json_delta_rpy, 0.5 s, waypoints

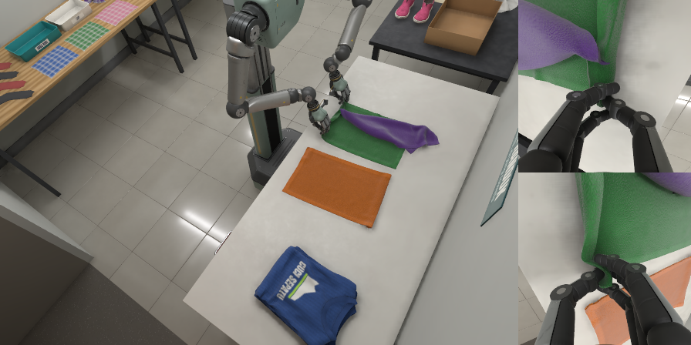R 373 -104 854, 40 0 -92, 92 0 40, 1, tips 0 -9 143, 23 -5 144, 0 9 149, -23 -7 141. L 362 132 849, 35 3 -94, -94 -3 -35, 0, tips 0 5 142, 23 11 141, 0 -13 150, -23 7 141. Base. Camera 885 -1110 2266, -40 37 -84, 82 56 -14

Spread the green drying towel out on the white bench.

{"right": {"position": {"x": -1.0, "y": 0.0, "z": -1.1}, "rotation": {"roll": -0.1, "pitch": 0.0, "yaw": 0.1}, "thumb": {"thumb_x": 0.0, "thumb_y": 17.9, "thumb_z": -10.7}, "index": {"index_x": 0.0, "index_y": -7.8, "index_z": -4.1}, "middle": {"middle_x": 0.0, "middle_y": -18.6, "middle_z": -8.4}, "ring": {"ring_x": 0.0, "ring_y": -0.5, "ring_z": -0.3}}, "left": {"position": {"x": -0.7, "y": 1.4, "z": -3.5}, "thumb": {"thumb_x": 0.0, "thumb_y": -2.0, "thumb_z": -3.5}, "index": {"index_x": 0.0, "index_y": -15.0, "index_z": 4.5}, "middle": {"middle_x": 0.0, "middle_y": 8.0, "middle_z": -5.5}, "ring": {"ring_x": 0.0, "ring_y": -13.0, "ring_z": 4.0}}, "base": {"forward": -0.1, "left": -0.1, "turn_left": 0.0}}
